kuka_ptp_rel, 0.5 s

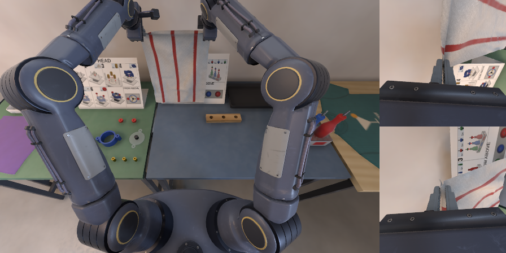R joints -22 44 6 46 -46 54 -59, 731 -74 447, 77 0 -64, -64 1 -77, 10. L joints -10 36 5 51 -35 49 -74, 732 199 444, 76 0 -65, -65 0 -76, 3. Torso joints 571. Base. Head 0 55. Camera 46 0 733, 57 0 -82, 0 -100 0

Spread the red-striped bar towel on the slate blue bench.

R: GRIP(5.4)
L: GRIP(0.0)
